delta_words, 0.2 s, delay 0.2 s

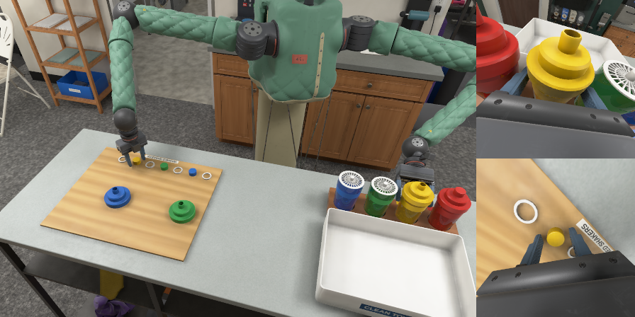R -417 963 1039, 0 100 0, 76 -1 65, 52. L 605 870 749, -23 35 -91, -97 0 25, 92. Base. Camera 987, 1 67 74, 100 -1 0

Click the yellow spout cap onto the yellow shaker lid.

R right 1 up 1 tipaway 0 close 40 L right 0 tipaway 0 B500500500
